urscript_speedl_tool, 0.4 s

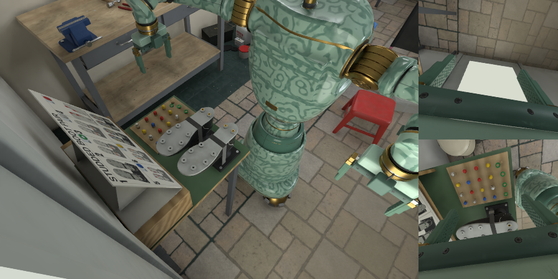R -206 538 727, -1 100 0, 69 1 73, 110. L 343 524 216, 0 100 0, 69 0 -73, 110. Base. Camera 830, -2 82 58, 100 2 0

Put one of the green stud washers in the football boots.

speedl(in_tool([-0.002, 0.044, 0.152, 0.00, 0.00, 0.00]), a=5) # right
rq_move(180) # right
speedl(in_tool([0.000, 0.000, 0.000, 0.00, 0.00, 0.00]), a=5) # left
rq_move(0) # left
set_base([0.000, 0.000, 0.000])
